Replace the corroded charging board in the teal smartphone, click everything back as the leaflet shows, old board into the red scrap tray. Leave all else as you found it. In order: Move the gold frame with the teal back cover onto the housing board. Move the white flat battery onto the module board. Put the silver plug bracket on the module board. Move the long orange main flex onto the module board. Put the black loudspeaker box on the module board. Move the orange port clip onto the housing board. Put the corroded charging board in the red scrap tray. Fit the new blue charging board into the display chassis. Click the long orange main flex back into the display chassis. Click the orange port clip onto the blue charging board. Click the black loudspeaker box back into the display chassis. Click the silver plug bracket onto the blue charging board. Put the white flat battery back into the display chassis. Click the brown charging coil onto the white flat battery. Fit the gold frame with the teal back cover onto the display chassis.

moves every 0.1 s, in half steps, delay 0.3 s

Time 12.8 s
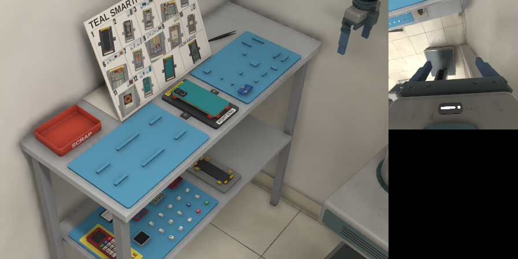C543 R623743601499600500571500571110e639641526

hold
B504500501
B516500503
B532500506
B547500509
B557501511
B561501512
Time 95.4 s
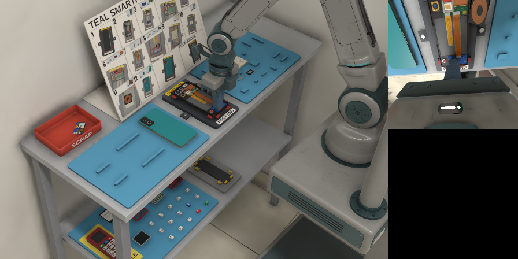C543 R527776564500600499562500579000e577647549

hold
hold
R500510500
R500504500
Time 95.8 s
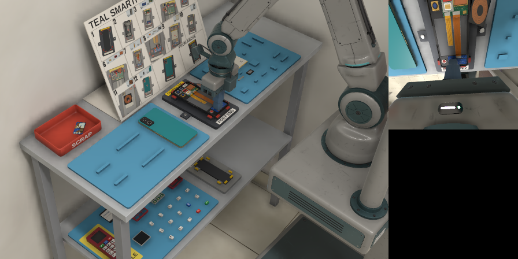C543 R527776564500600499562500579000e577647549

R500502500
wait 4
R500496500
R500490502
R505486507500508500500
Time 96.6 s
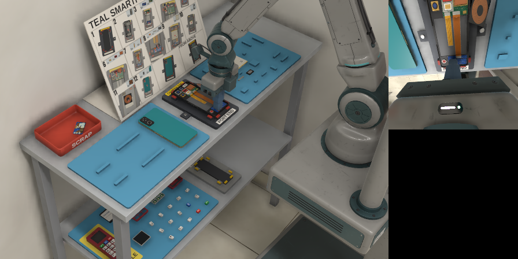C543 R527776564500600499562500579000e577647549

R511488517500516500510
R519490536500534500508
R528490557500550500508
R539490575500566500500
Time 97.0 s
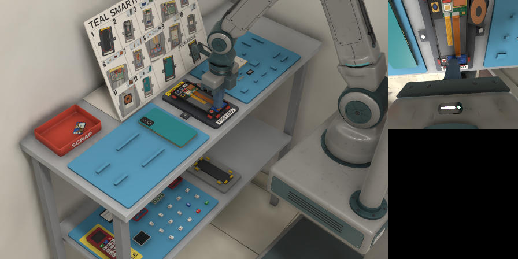C543 R528774565500600499564500577000e579646548

R545490586500578500506
R548492592500584500500
R548496594500584500505
R548502594502582500500
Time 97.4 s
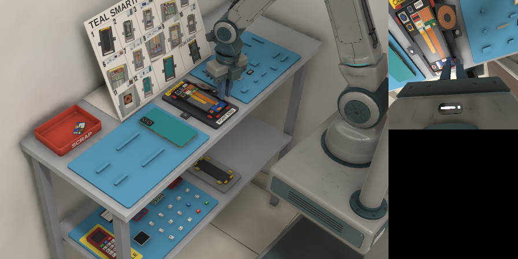C543 R534772577500600499588501548016e582645550

R548508592502582500500
R547514588500582500500
R544522582500578500500
R534524566500562500500
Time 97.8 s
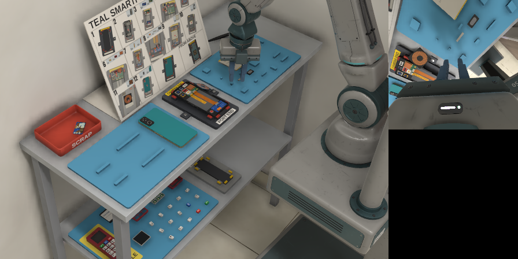C543 R544771596499600499600501491021e583646555

R523524545502544500500
R514516524502526500500
R508510511500514500500
R501504504500506500500
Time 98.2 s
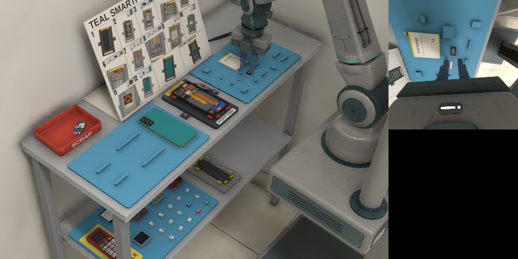C543 R552776610499600499584501445021e580650562

hold
hold
hold
hold
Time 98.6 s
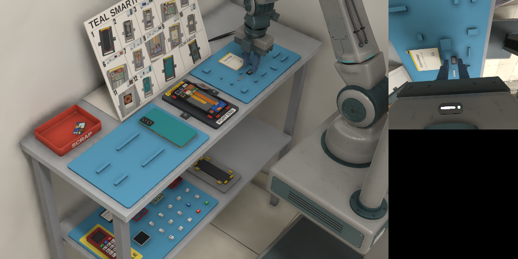C543 R553778613499600500578501437021e579651564

R502510498
R503518495500498500500
R504518497
R500510500
R500504500
